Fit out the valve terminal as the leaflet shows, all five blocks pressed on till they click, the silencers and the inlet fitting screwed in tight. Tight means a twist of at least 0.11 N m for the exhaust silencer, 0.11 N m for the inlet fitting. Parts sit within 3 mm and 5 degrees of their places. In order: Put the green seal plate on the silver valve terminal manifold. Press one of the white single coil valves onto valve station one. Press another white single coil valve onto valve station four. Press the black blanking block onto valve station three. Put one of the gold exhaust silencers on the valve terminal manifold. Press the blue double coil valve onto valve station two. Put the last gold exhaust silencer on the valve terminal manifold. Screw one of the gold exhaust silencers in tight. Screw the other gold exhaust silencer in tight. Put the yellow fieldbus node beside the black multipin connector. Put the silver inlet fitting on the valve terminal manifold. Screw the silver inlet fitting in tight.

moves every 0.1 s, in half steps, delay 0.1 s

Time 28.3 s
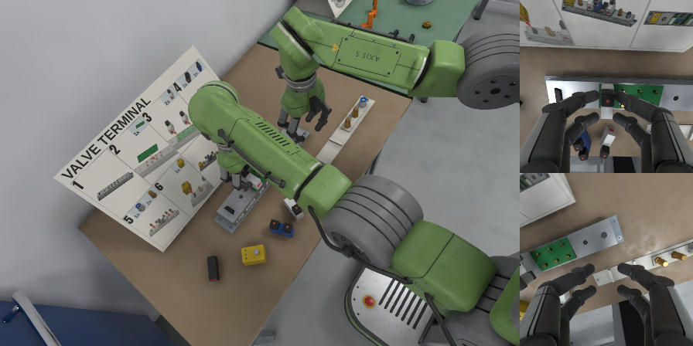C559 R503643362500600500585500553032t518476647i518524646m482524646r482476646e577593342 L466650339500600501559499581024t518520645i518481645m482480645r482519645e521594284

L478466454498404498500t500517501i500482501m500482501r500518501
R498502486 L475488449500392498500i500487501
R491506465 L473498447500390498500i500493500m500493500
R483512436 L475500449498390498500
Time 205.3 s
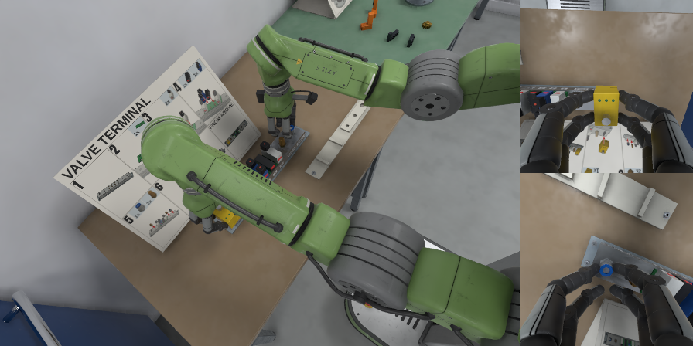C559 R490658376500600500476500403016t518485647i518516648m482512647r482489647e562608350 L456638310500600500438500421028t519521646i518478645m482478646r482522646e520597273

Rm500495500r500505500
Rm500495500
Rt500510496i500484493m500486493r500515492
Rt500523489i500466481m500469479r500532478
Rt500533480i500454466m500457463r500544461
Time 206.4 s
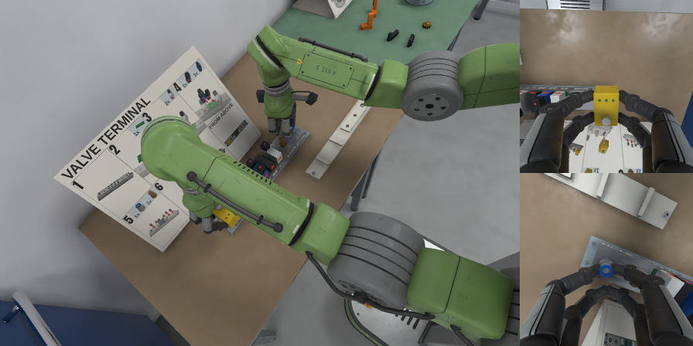C559 R490658376500600500475500403010t519487645i518513646m482505645r482496646e562608350 L456638311500600500438500421028t519521646i518478645m482478646r482522646e520597273

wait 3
R502498502500502500500
hold
R504498503502516500500
R505498507502552500500
R509498511502586500500
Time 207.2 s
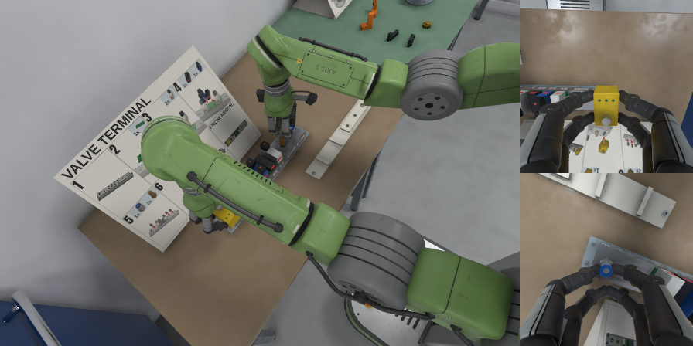C559 R490658376500600499473499404010t519487645i518513646m482505645r482496646e562608350 L456638310500600500438500421028t519521646i518478645m482478646r482522646e520597273

R512498513500604500500
R516498512500608500500
R517498510500610500500
R519498506502610500500
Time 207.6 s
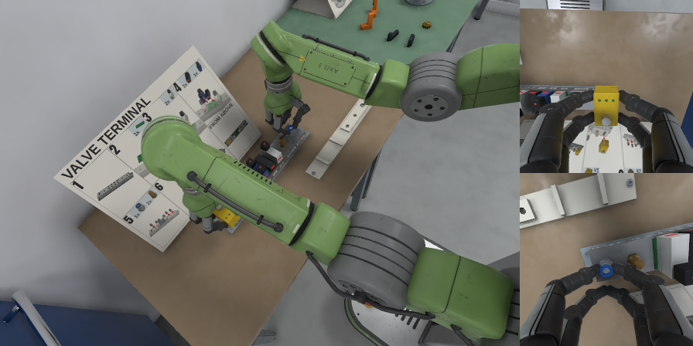C559 R492658378500600499418499443010t518487645i518513646m482505645r482496646e563610351 L456638311500600500438500421028t519521646i518478645m482478646r482522646e520597273

R519498504502608498500
R518498500500608498500
R518498498500608498500
R516498496500592500500
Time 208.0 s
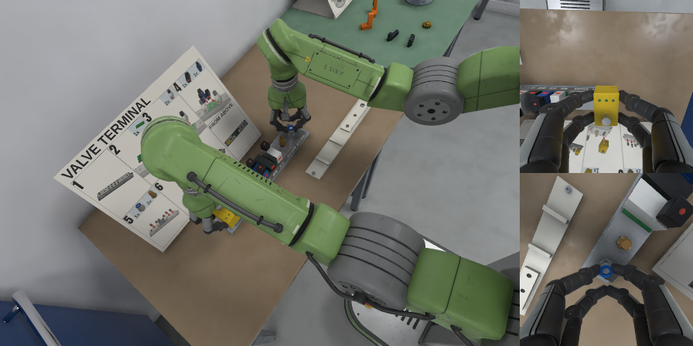C559 R495658379500600500401500516011t518487645i518513646m482505645r482496646e565613351 L456638310500600500438500421028t519521646i518478645m482478646r482522646e520597273

R512498500500554500500
R509498505500520500500
hold
hold
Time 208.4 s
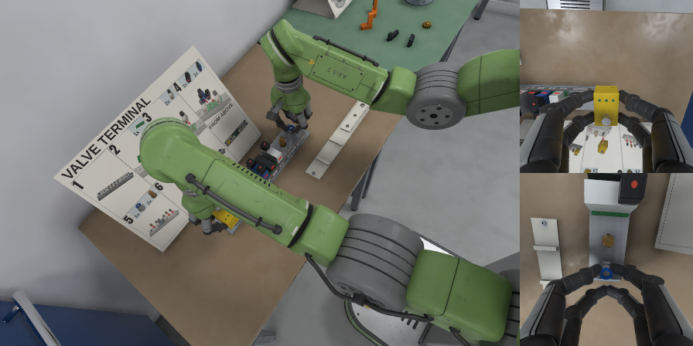C559 R496658378499600500417500555009t518488645i518512646m482505645r482496646e566615350 L456639310500600500438500421028t519521646i518478645m482478646r482522646e520597273

R507498507502498498500t500519490i500470483m500471482r500530481
R505498507502490498500t500503499i500494498m500494498r500506498
R499498510500452500500t500499500i500501500m500501500r500499500
R494500513500410500500t500499500i500501500
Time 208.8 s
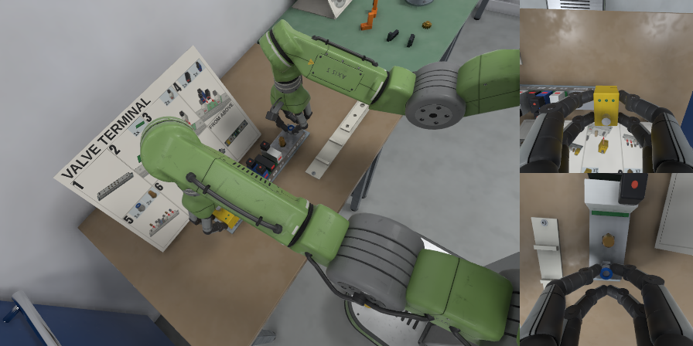C559 R496658378500600500415500553010t518487645i518513646m482506646r482495646e566615350 L456639310500600500438500421028t519521646i518478645m482478646r482522646e520597273

R489500509500386500500t500499499i500501499m500501499r500499499
R486500504500382500500t500499499i500501499m500501499r500499499
R485500496500384500500t500498499i500501499m500502499r500498499
R487498492500392500500
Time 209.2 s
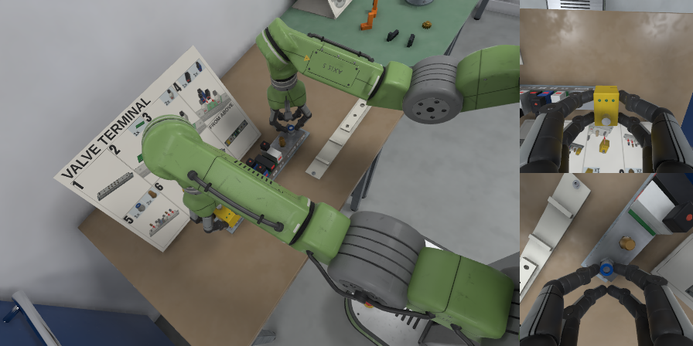C559 R494658380500600500400500496016t518484645i518516646m482508646r482493646e564612352 L456638311500600500438500422028t519521646i518478645m482478646r482522646e520597273

R493496491500430500500t500501500m500501500r500499500
R499496496500470502500t500503501
Rm500503501r500497501
Ri500500501
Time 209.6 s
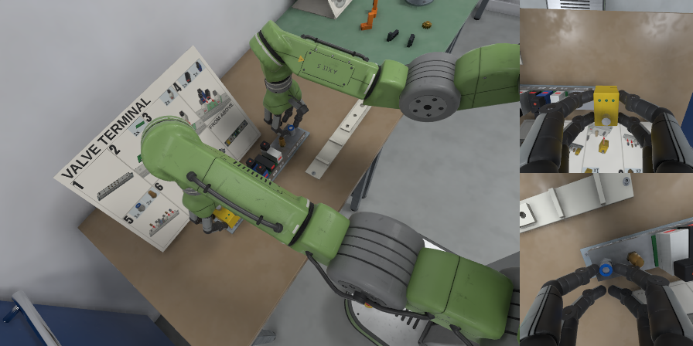C559 R492658378500600500421500438017t518484645i518517645m482509645r482492645e562610351 L456638310500600500438500421028t519521646i518478645m482478646r482522646e520597273

hold
Rr500499500
Rt500498501i500499501m500499501r500502501
Ri500496500m500497501r500504500
R502500498i500495500
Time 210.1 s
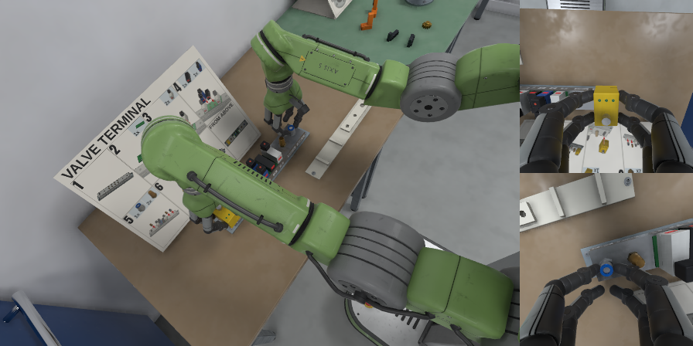C559 R492658379500600500421500438017t518485646i518517646m482512646r482489646e563610351 L456638311500600500438500421028t519521646i518478645m482478646r482522646e520597273

Ri500498500m500495500r500505500
Ri500501500m500495500
R504498499t500506498i500491497m500492497r500507497
Rt500520491i500472486m500474484r500525484
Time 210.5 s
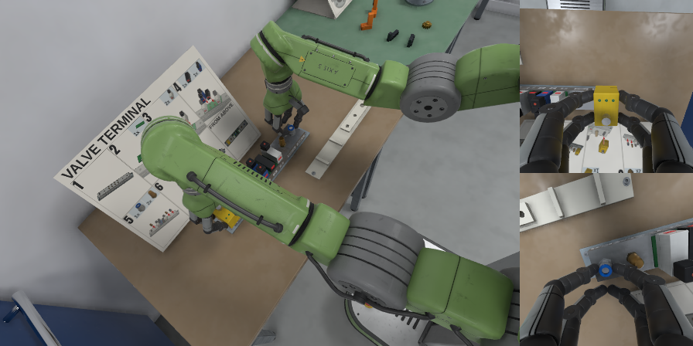C559 R491658378500600500421500439016t518483647i518515647m482508647r482494647e563610351 L456638310500600500438500421028t519521646i518478645m482478646r482522646e520597273

Rt500531483i500457471m500460469r500539468
Rt500526486i500461475m500465474r500535474
Rt500520490i500470483m500473482r500527482
Rt500514494i500477489m500479489r500520489
Rm500479488
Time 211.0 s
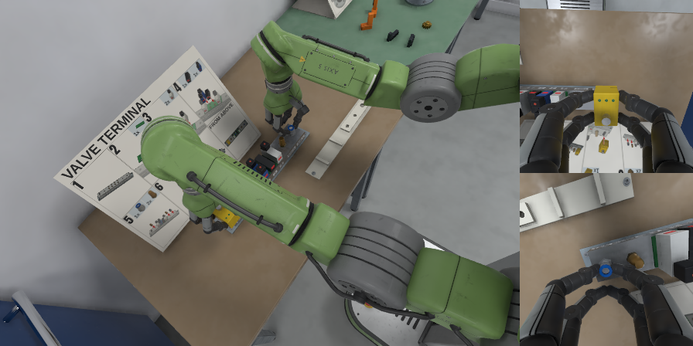C559 R492658378500600500421500439010t518486646i518512646m482506645r482496645e563610351 L456638311500600500438500421028t519521646i518478645m482478646r482522646e520597273

Rt500515493r500520488
R504498499500502500500
hold
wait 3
R504498501500506500500t500519491i500472485m500474484r500525484
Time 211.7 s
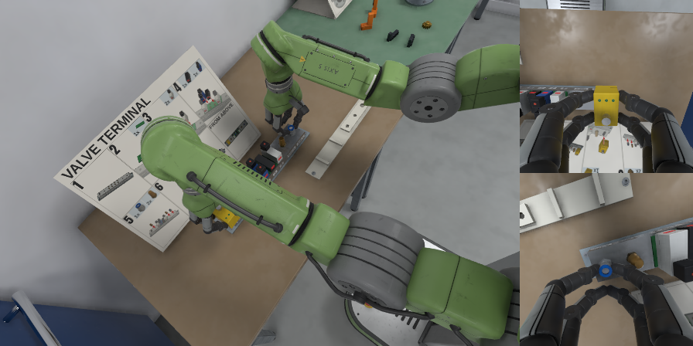C559 R492658378500600500421500439012t518485646i518513646m482506646r482496645e563611351 L456638310500600500438500421028t519521646i518478645m482478646r482522646e520597273

R508498503500532500500t500522488i500467481m500470480r500530480e500494502
R511498505500560500500t501521489i500469482m500471481r500528481
R515498504500578500500t501515493i500477488m500479488r500520488
R515498504500578500500t501518491i500472485m500475484r500525484
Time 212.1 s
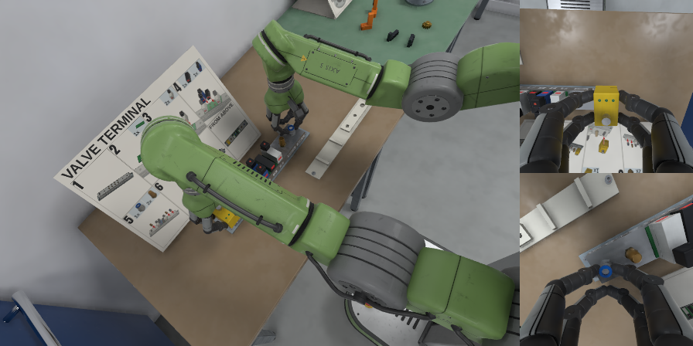C559 R493658379500600500407500463011t518486646i518513646m482506645r482496645e563610351 L456639310500600500438500421028t519521646i518478645m482478646r482522646e520596273

R511498505500552500500t501522489i500467481m500470481r500529481
R505498505502522500500t500524487i500463477m500466476r500533476
R503498506t501527484i500460472m500463471r500537471
Rt501530481i500457468m500460467r500540467
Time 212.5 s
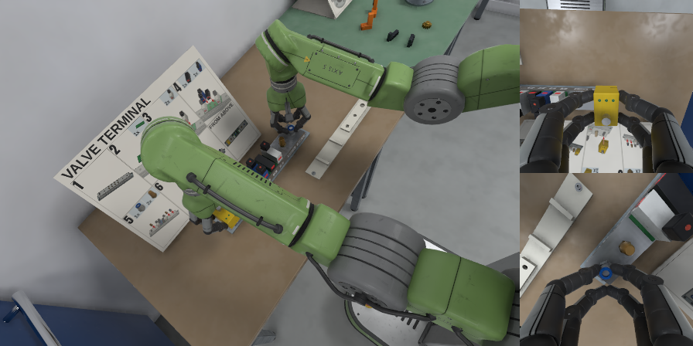C559 R494658378500600500400500493010t518486645i518512646m482505645r482496645e565612351 L456638310500600500438500421028t519521646i518478645m482478646r482522646e520597273

Rt501532480i500456466m500458465r500541465
hold
Rt500524487i500464477m500466476r500533476 L503500504
Rt499508497i500487495m500487494r500513494 L496512519
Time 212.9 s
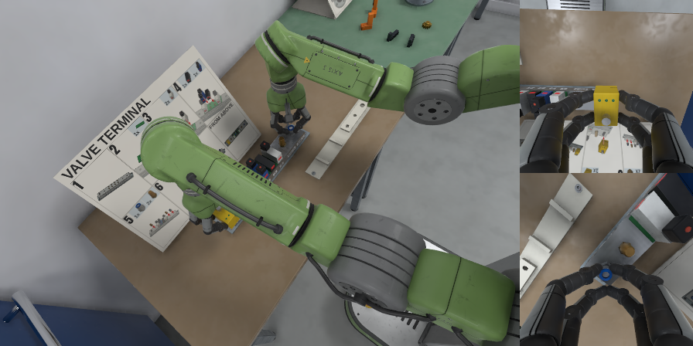C559 R494658378500600500400500493007t519488645i518511645m482505645r482496645e565612351 L456638310500600500438500421028t519521646i518478645m482478646r482522646e520597273

Rt499498500i500501500m500501500r500500501 L491526536
Rt499498500i500501500r500499500 L486536548
R503496508t499498500i500501500m500501500r500499500 L484540548
R503484504t500498500i500501499m500501499r500498499 L489536538
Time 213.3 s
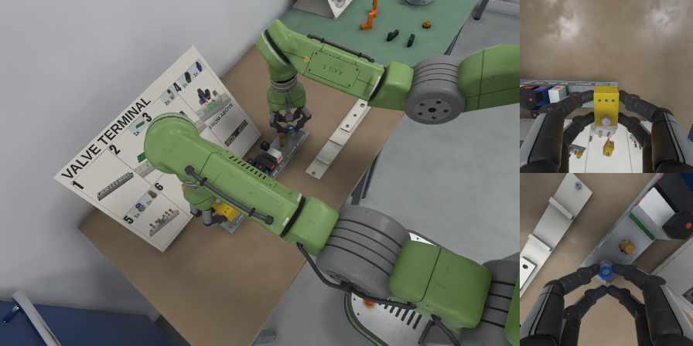C559 R494658379500600500400500493015t519484645i518515647m482508646r482494646e564612351 L453644317501600499438500422028t519521646i518478645m482478646r482522646e517599276

R504470501t500494500i500504499m500506499r500493499 L495528521
R512454498500500500500t500486500i500511499m500516500r500482500 L501516508
R526446499t500482501i500516500m500522501r500477501 L504508499
R551452503t500482501i500518501m500523501r500476501 L504502497
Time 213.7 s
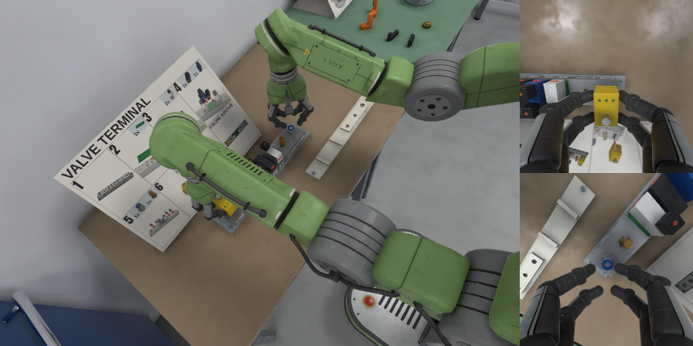C559 R495652379500600500400500493032t518474646i518522646m482517645r482483645e564610351 L452650322501600500438500422028t519521646i518478645m482478646r482522646e515602279

R576466508i500513501m500517501r500483501
R596480512t500496500
R609486514t500501500
R613490513
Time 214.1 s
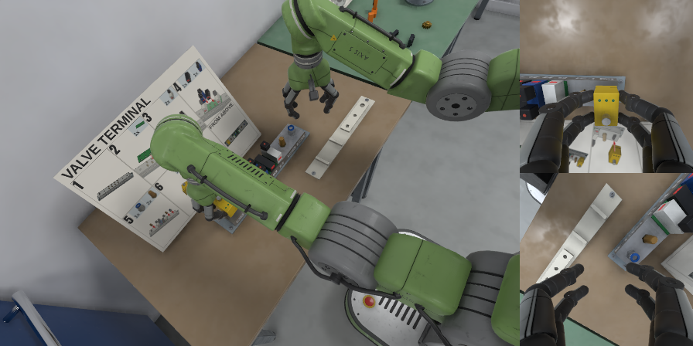C559 R511645381499600500400499493060t518461646i518537647m482537647r482463647e574610350 L452650321500600500438500421028t519521646i518478645m482478646r482522646e515602279

R613492513t500501500i500501500r500499500
R607492512
R596494510
R584494509
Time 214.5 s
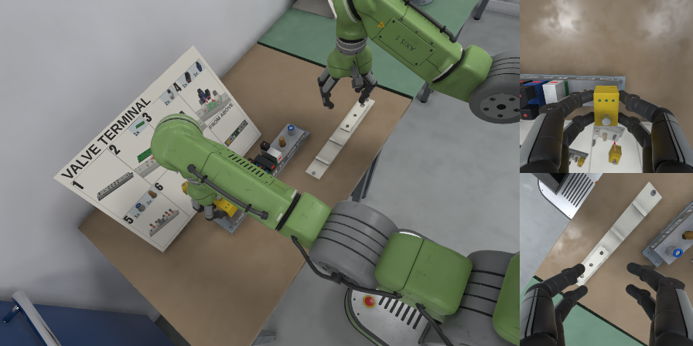C559 R530643383499600500400499493059t518462646i518538647m482538647r482462647e592610345 L452650321500600500438500421028t519521646i518478645m482478646r482522646e515602279

R572496509
R555496507
R541498505 Lt499478490i501531486r501469485
R522498501 Li501531486r501469485
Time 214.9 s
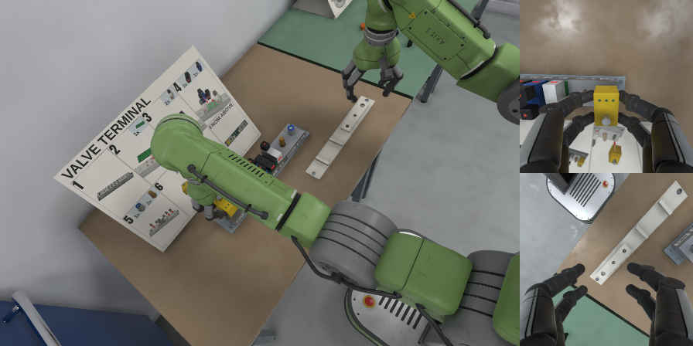C559 R544642385499600500400499493060t518462646i518538647m482538647r482462647e601608341 L452650321500600500438500421028t519521646i518478645m482478646r482522646e515602279

R510500499
Lt500477490i501532486m501532486r501468485
Li501533485m501532486r501467485
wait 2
L502510498
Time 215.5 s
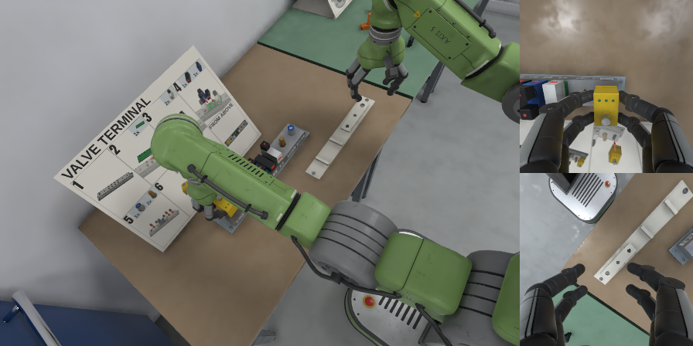C559 R547642385500600500400500493060t518462646i518538647m482538647r482462647e603608340 L452650322500600500438500421028t519521646i518478646m482478646r482522646e515602279

L504524497500500502500
L504526497i501532485m501532486r501468485
L502520500
L502518500
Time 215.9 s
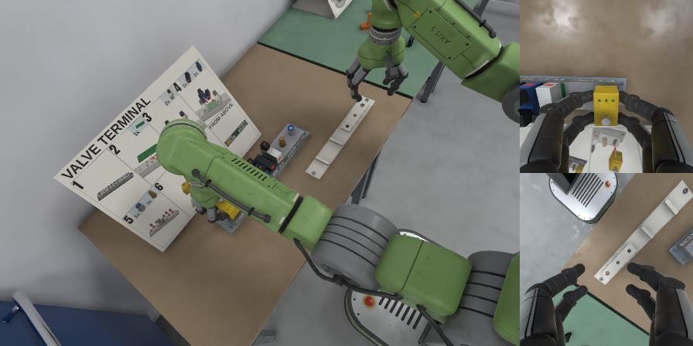C559 R547642385500600500400500493060t518462646i518538647m482538647r482462647e603608340 L452654321500600500438500422028t519521646i518478646m482478646r482522646e516604279

R502500500 L502522500
L502528500
L502532500
L502528500i501533485m501533485r501467484
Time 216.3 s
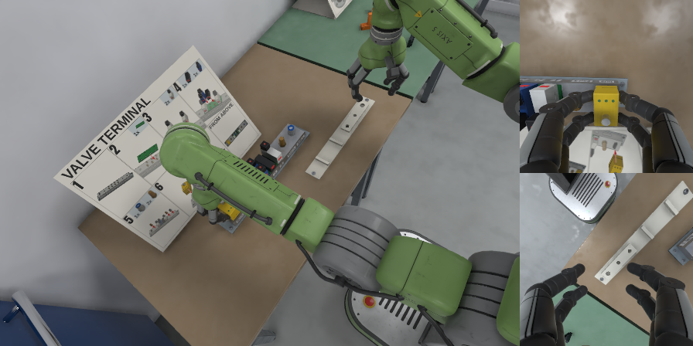C559 R548642385500600500400500493060t518462646i518538647m482538647r482462647e603608340 L452657321499600500438499421027t519521646i518478645m482478646r482522646e516605279

L502522498t500476490i500534485m500534484r500466484
L502514498t500476489i500534484m500535483r500465483
L502504498i500535484
L502498500
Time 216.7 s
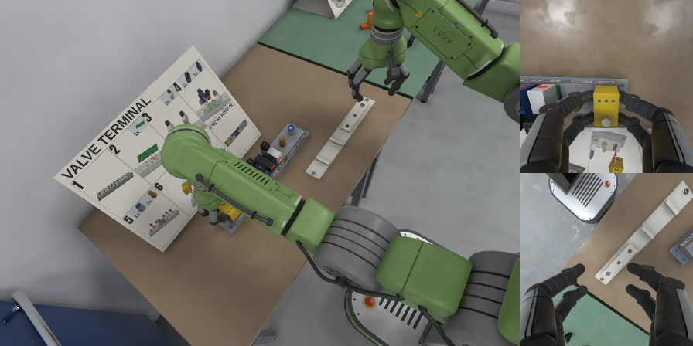C559 R548642385500600500400500493060t518462646i518538647m482538647r482462647e603608340 L452657321499600500438499421027t519521646i518478645m482478646r482522646e515606279

L502494500
L502492500
hold
hold
